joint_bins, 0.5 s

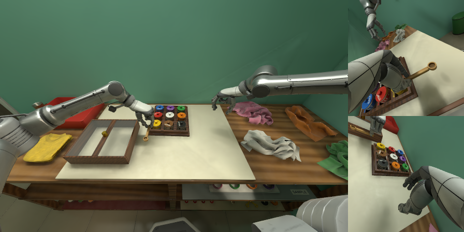R joints 96 93 -104 124 92 -33 10, 581 -341 172, 0 0 -100, 77 64 0, 50, tips 13 17 134, 26 84 135, 7 84 135, -11 44 71. L joints 66 48 -57 102 109 -66 -38, 584 54 110, -9 -7 -99, 18 98 -9, 0, tips 17 -40 133, 17 -62 135, 7 -48 68, -11 -46 60. Torso joints 659. Base. Camera 139 -14 565, 74 -12 -67, -16 -99 0

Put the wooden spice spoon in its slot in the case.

128 128 128 128 127 128 128 124 128 128 128 128 128 128 128 128 128 128 128 128 133 101 121 117 143 97 79 0 128 128 128 128 128 128 128 128 128 128 128 128 129 128 128 128
